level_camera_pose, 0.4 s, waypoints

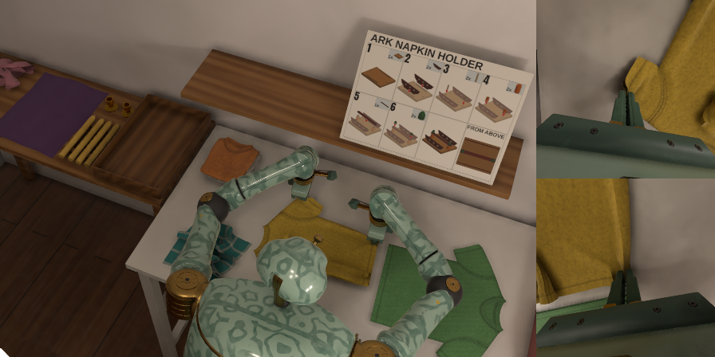R 332 1631 1067, 2 100 6, 29 -6 95, 4. L 121 1609 1214, 7 99 15, -29 17 -94, 3. Base. Camera 1648, 0 78 62, 100 -1 0
R583908517502600506529494595004 L530902553507599515471517406003 B500500500

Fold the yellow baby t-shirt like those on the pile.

R583905516505599516529483594000 L530902553507599515471517406000
